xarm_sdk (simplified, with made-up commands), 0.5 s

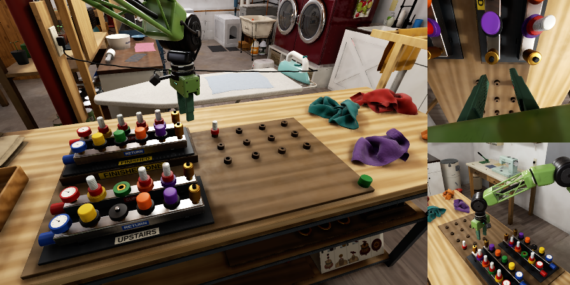R 963 122 1017, -1 0 -100, 51 86 -1, 43. Base. Camera 459 -259 1367, 71 40 -59, 49 -87 0
arm.set_servo_cartesian([962.8, 121.7, 1016.9, -179.7, -0.3, 149.6])
arm.set_gripper_position(354)
base.move(0.0, 0.0, 0.0)

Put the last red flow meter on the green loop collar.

arm.set_servo_cartesian([1071.2, 97.3, 992.1, -180.1, -0.2, 185.7])
base.move(-0.1, 0.1, 0.0)
